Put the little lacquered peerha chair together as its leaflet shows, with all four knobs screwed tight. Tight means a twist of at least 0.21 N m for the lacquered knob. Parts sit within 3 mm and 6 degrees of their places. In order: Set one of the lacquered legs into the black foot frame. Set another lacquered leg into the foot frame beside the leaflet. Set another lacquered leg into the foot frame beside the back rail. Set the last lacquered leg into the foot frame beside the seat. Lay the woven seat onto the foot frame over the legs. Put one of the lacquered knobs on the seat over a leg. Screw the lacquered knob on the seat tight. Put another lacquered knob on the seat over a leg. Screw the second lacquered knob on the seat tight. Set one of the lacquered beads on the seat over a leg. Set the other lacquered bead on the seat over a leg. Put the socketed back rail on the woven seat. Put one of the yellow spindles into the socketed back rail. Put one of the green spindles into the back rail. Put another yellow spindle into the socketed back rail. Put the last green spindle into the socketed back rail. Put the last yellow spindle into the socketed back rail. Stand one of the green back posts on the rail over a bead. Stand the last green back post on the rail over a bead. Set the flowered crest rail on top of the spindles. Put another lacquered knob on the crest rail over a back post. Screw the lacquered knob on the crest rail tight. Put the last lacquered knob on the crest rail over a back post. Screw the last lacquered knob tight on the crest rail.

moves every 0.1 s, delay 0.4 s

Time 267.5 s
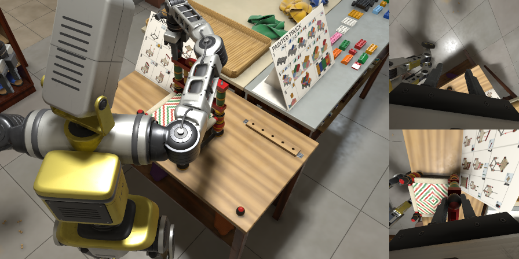C551 R487718516499600499561501579031e514660450 L350706465500600500502500600054e312664405

R501501500500556500500e499496501
R501501500500556500500
R500501501500556499500
R500501501500556500500
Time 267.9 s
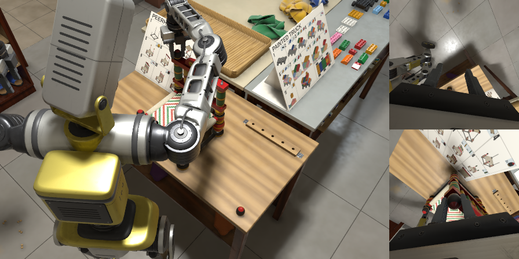C551 R487718516500600499600501509031e514659450 L350706465500600500502500600054e312664405

R500501501500555500500e498497500
R500501500500555500500
R500501501500555500500e497495500
R500501501500556500500
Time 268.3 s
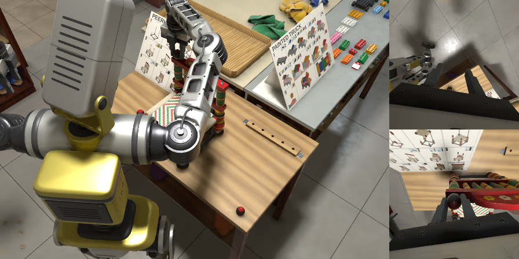C551 R487718516500600499575500434031e514658450 L350706465500600500502500600054e312664405

R500501501500554499500
R500501501500547500500
R500501501500537500500e498496500
R500501501500522500500
